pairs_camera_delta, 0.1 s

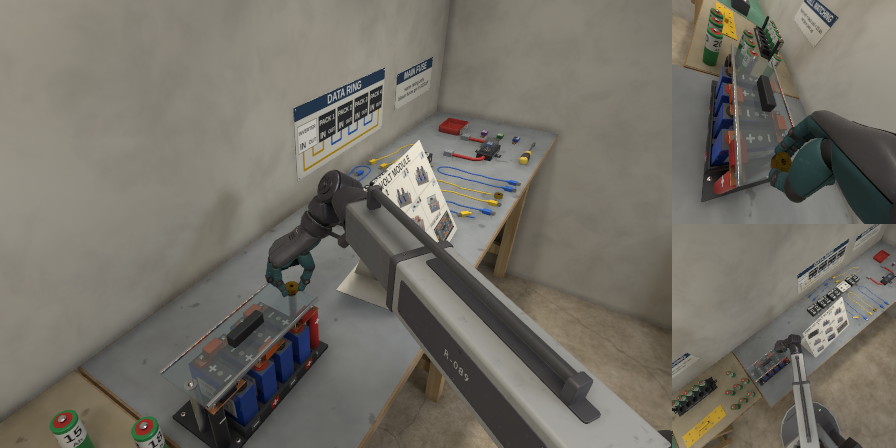R -92 131 910, 1 84 55, -96 16 -22, 20, tips 16 29 122, 23 63 122, 7 65 123, -8 29 71, -16 30 61. Base. Camera 762, 0 -83 -55

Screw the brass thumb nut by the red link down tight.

position x=-2 y=+0 z=+0 rotation rx=+0.3 ry=+21.4 rz=+14.1 grip=-14 thumb thumb_x=+0 thumb_y=+12 thumb_z=-4 index index_x=+0 index_y=-2 index_z=-1 middle middle_x=-1 middle_y=-10 middle_z=-3 ring ring_x=+0 ring_y=-1 ring_z=-4 little little_x=+1 little_y=+0 little_z=-2 | base forward=+0 left=+0 turn_left=+0.0
